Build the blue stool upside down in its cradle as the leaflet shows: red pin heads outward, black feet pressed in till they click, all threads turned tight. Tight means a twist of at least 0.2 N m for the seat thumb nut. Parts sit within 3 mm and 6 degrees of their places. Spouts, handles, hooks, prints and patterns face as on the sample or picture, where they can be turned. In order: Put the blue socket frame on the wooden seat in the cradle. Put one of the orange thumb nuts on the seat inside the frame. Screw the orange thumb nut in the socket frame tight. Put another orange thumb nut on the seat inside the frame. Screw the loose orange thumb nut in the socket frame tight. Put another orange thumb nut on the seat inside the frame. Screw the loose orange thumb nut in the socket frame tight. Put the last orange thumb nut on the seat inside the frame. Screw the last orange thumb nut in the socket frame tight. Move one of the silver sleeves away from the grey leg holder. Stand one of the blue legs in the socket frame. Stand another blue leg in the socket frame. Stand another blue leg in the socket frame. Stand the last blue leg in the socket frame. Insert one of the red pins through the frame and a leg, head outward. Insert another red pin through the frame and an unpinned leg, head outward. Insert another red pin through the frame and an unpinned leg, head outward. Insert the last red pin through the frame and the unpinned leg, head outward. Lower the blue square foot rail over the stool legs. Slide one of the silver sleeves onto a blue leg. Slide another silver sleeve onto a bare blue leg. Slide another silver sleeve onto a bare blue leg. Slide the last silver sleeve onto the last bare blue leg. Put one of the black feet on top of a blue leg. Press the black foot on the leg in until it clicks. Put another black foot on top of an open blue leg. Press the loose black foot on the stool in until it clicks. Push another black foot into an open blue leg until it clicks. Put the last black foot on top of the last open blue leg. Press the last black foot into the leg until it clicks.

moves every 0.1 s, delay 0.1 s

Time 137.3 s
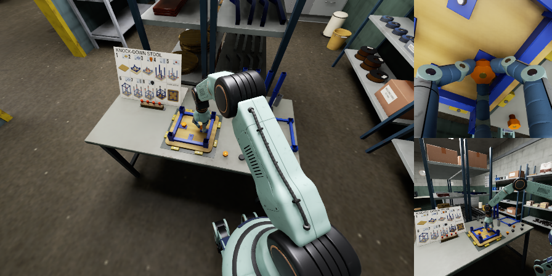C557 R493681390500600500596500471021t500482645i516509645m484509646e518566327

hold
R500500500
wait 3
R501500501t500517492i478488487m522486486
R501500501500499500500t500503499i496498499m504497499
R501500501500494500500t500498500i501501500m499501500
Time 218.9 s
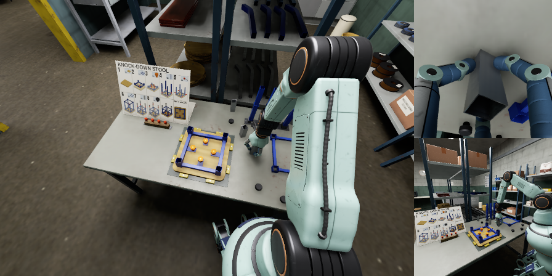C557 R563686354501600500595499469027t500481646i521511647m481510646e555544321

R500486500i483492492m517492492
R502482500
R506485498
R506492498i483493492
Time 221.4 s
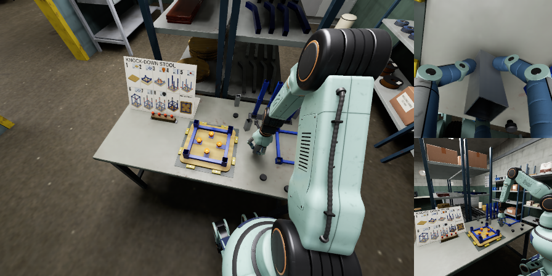C557 R567681353501600500595499469026t500482645i520511646m481510646e557540318

hold
hold
R500505500498500499500
R500510501497500499500i482494492m518495492
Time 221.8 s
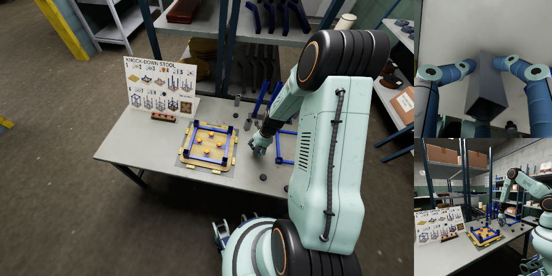C557 R567682353501600499595499469026t500482645i520511646m481510646e557541319

R500510501497500499500
R500507501
hold
R500501500
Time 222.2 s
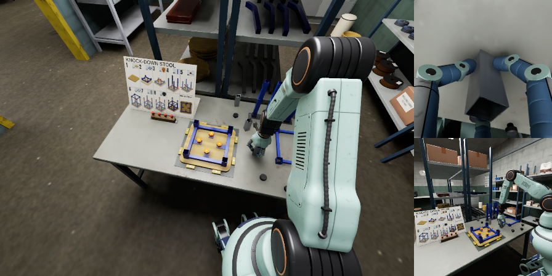C557 R567686353502600496595497469026t500482645i520511646m481511646e557544321

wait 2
Rt500506498i486496495m513496495
R500500500t500502499i495499498m505499498
Rt500499500i501500500m499500500
R500498500t500497500i503501500m498501500
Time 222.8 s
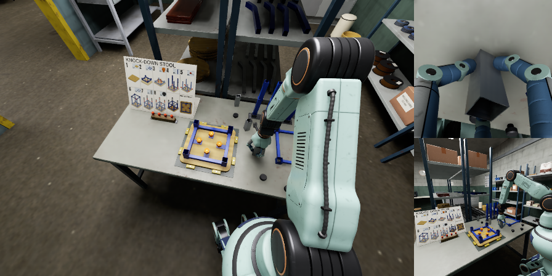C557 R567686353502600496595497469028t500481646i521512647m480511647e557544321

R499489500t500495500i504502500m496502500
R499478501t500487500i509506499m491506499
R499467501t500489501i506504500m493505500
R499459502i503503500
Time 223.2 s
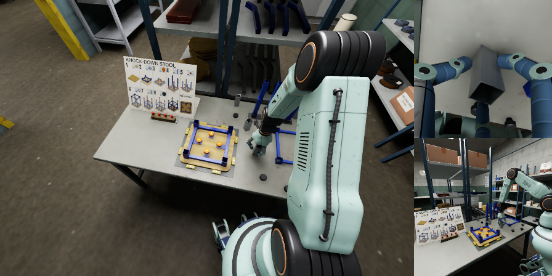C557 R567677353502600497595497469046t500470646i528516646m473515646e556538316

R500454507
R500454513500499501500t500499500
R501456520500498501500t500499500
R502460525500498501500
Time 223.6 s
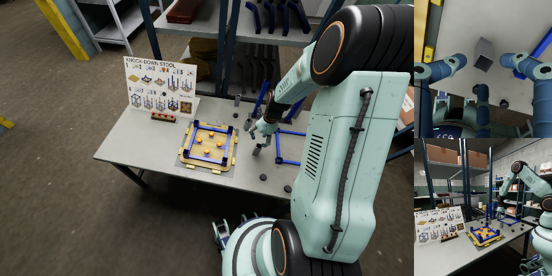C557 R567657358501600497596498471050t500468647i528517646m471516647e555528306

R502462530
R502463532500498500500
R502465532501498500500
R501469529501498501500
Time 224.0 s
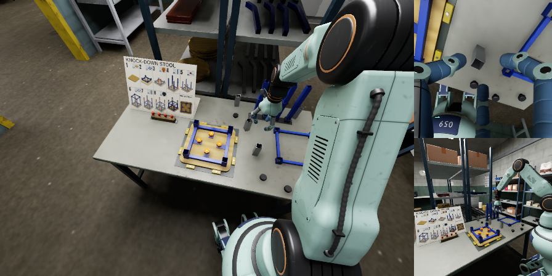C557 R568641371501600498596498473050t500467647i528517646m471516647e554526305

R501476524
R501484516500499500500
R500492508
R500497503
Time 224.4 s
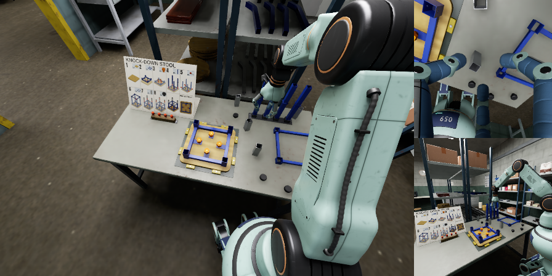C557 R568633379501600498597499474050t500467647i528517646m471516647e555527306

hold
hold
R500501499 B501499500
B505495500
B512487500
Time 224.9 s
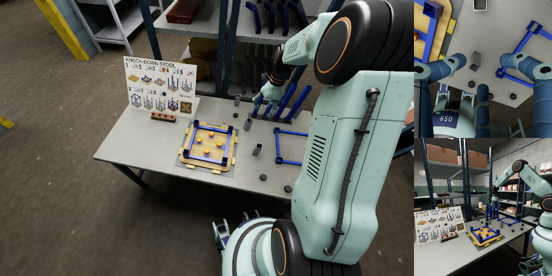C557 R568633379501600498597499474050t500467647i528517646m471516647e555527307

B519479500
B522475500
B521476500
B515483500
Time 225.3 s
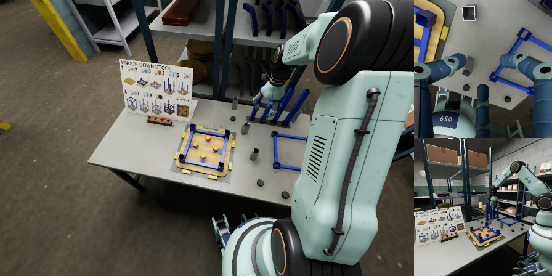C557 R568633379501600498597499475050t500467647i528517646m471516647e555527307

B507492500
hold
hold
hold
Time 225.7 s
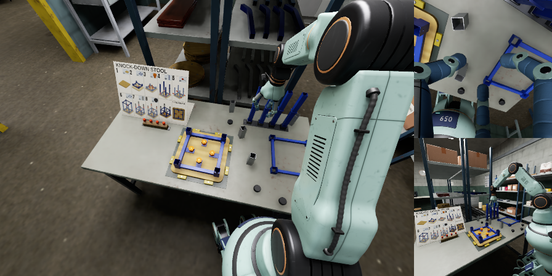C557 R568633379501600498597499474050t500467647i528517646m471516647e555527306

hold
hold
hold
R500493507
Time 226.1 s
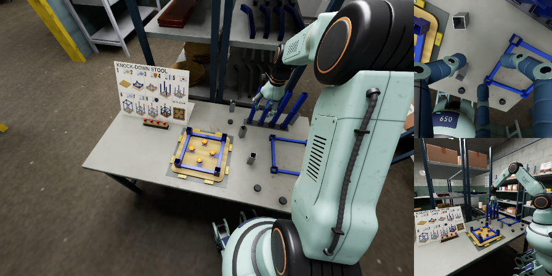C557 R568633379501600498597499474050t500467647i528517646m471516647e555527306

R500485515501499500500
R500477524
R500472530500498500500
R500473536500498500500
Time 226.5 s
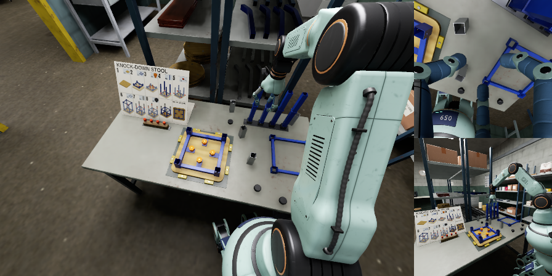C557 R568625387501600499597499476050t500467647i528517646m471516647e555530309

R499477539501498501500
R498486541
R497495539501499500500
R497503530501499500500
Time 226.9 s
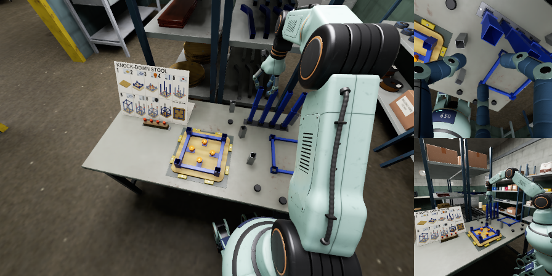C557 R568617403500600499598500478050t500467647i528517646m471516647e556544320

R498506520501499500500
R499504510
hold
hold
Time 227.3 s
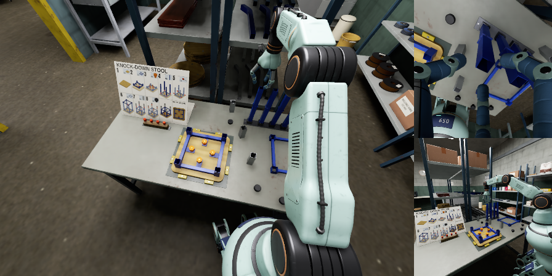C557 R567618410500600500598500479050t500467647i528517646m471516647e556550325

hold
R502509496t500503499i497498499m504498499
R503518493t500512496i486492495m515491494
R502527495t500504499i495497499m506497498
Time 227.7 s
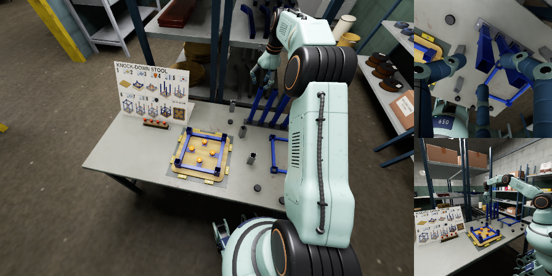C557 R567621409500600500598500479046t500469646i527516646m473516646e556549324

R501533498t500512496i485491494m515491494
R500536500t500496502i505503503m494503503
R500535501m493504503
R500530500t500493503i508506504m491507504
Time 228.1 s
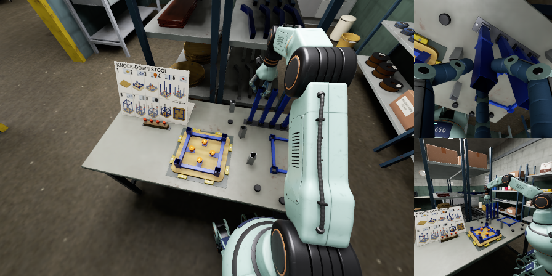C557 R568635409500600500598500479030t500476644i520511645m480510644e557552326

R500519500i504503501m496503501
R500510500i501501500
hold
Ri500499500
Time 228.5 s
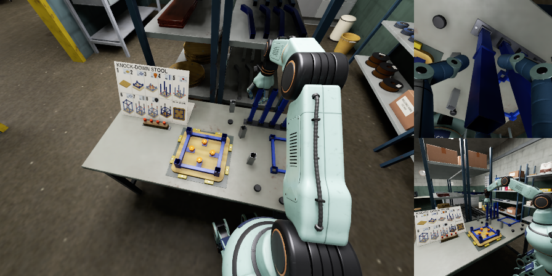C557 R568642409500600500598500479043t500471646i526515647m474515646e557554327

hold
hold
hold
hold
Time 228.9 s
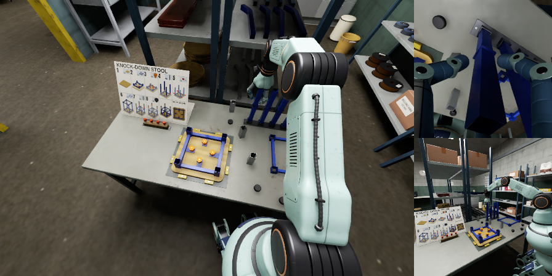C557 R568642409500600500598500479043t500471646i526514647m474515646e557554327

hold
hold
R499500500t500512500i489494500m510494500
hold
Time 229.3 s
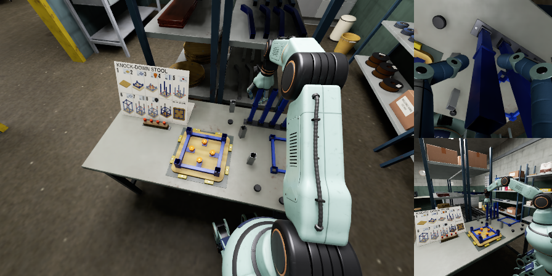C557 R568642409500600500598500479042t500471647i525514647m475515646e557554327

Rt500512500i489494500m510494500
Rt500505500m504497500
Rt500501499i496498498m503499498
Rt500506497i489495494m510495495
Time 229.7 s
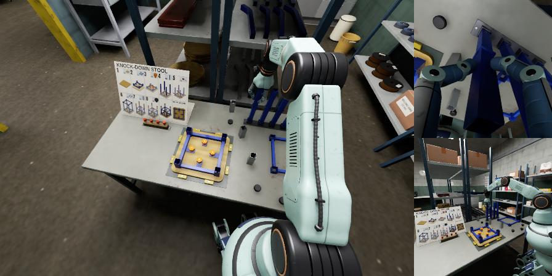C557 R568642409500600500598500479023t500483647i517509648m481510647e557554327

Rt500511494i484492490m516492491
Rt500512494i482491490m518491491
R500493500
R500483499
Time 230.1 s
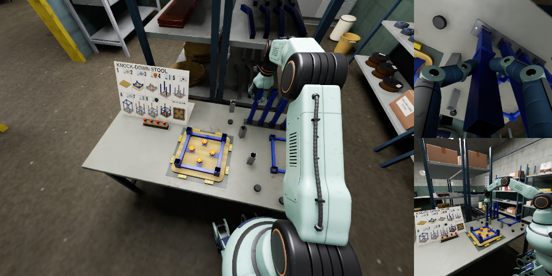C557 R568642409500600500598500479020t500484646i516508646m482509646e557554326

R498470498
R495460497m517492491
R485459492
R472468484
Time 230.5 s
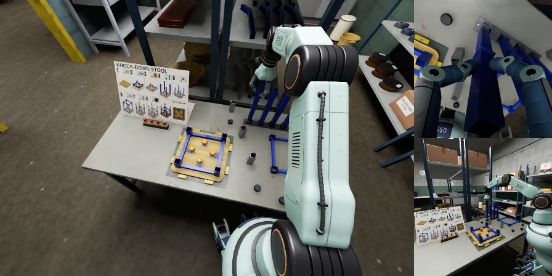C557 R564627407500600500598500479020t500484646i516508646m482509646e555547322

R462477478
R458483475499500501500
R459487473
R460488470499500500500
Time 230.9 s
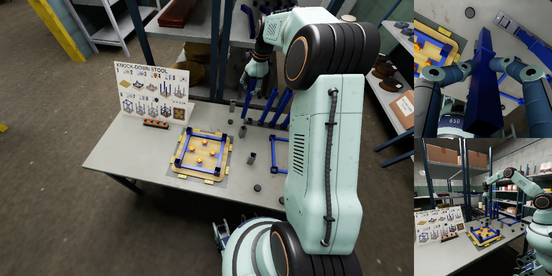C557 R547619397500600500598500479020t500484646i516508646m482509646e547534313

R462492467
R464498464
R467503463
R469505465
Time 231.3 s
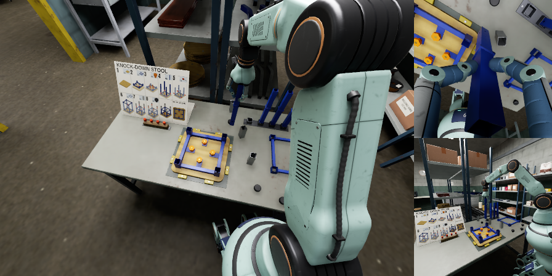C557 R531618382500600500598500479020t500484646i516508646m482509646e541524302

R474506471498500500500
R481505480
R488504488i482493491m518493491
hold
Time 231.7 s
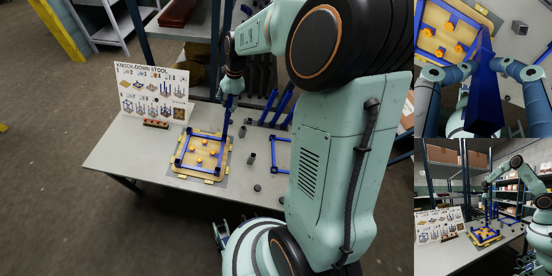C557 R522621372500600499598499479020t500484646i516508646m482509646e538521297

hold
hold
hold
R502506499
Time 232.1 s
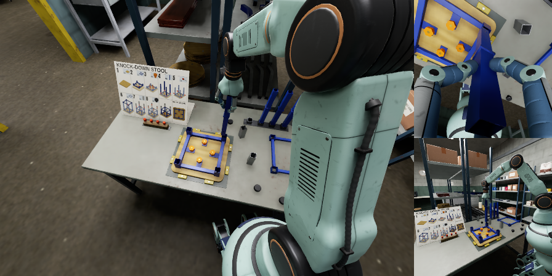C557 R522621372500600498598500479020t500485646i516508647m483509646e538521297

R504512499499499500500
R503513499
R501511500
R500506499
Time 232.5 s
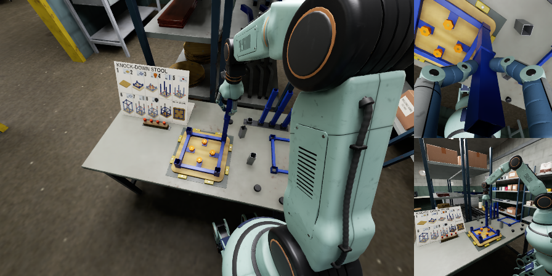C557 R523626372500600497598499480020t500485646i516508647m483509646e538522299

hold
R500499500
hold
R500501500
R500508500
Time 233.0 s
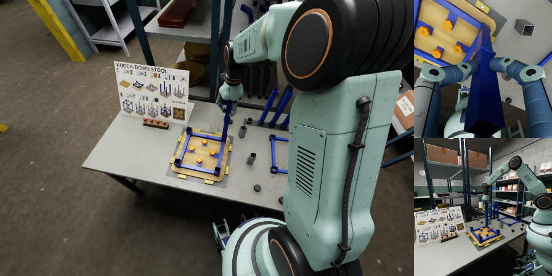C557 R523627372500600497598499480020t500485646i516509647m483509646e538523299

R500516500
R500520500
R500520500
R500516499
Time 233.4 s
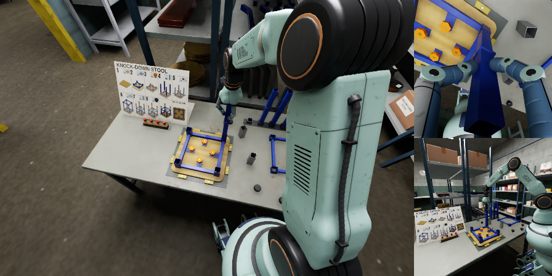C557 R523634372500600497598499480020t500485646i516509647m483509646e537525302

R500511499
R500505500
hold
hold
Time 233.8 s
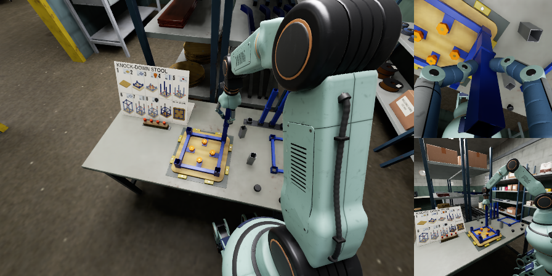C557 R523638372500600498598499480020t500485645i516509647m483509646e537526304

Rt500505498i490497496m510497496
R500500500t500499500i499500500m501500500
R500499500t500498500i502501500m498501500
R500497500t500496500i503502500m497502500
R500487500t500489500i508505499m492505499
R500474500i508505500m492506500
